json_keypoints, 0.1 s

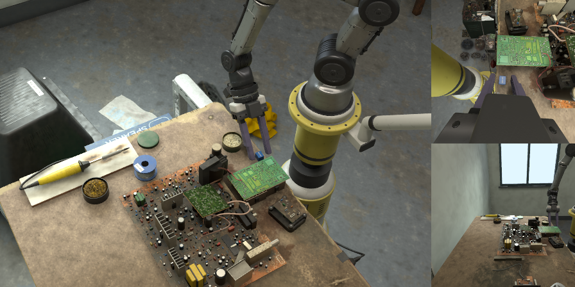R 169 -17 24, 4 60 -80, 100 -7 0, 35. Camera 762 723 1177, -34 -54 -77, -86 50 3
{"arm": {"points": [164.4, -88.9, 120.0, 141.7, -15.1, 24.1, 196.4, -18.7, 24.0]}}

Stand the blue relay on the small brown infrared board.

{"arm": {"points": [164.5, -88.9, 120.0, 159.1, -16.2, 24.2, 179.0, -17.5, 24.1]}}
